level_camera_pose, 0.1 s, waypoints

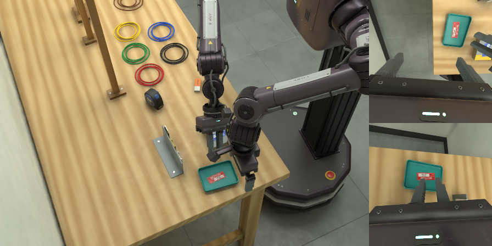R 27 1263 742, 1 75 -67, -86 -33 -39, 20. L 96 1157 616, 0 100 0, -30 0 95, 110. Camera 1363, -5 83 56, 100 6 0
R507816436501575433414467461020 L524789404500600500470500595110

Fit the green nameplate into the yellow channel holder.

R497810442502575434414468461020
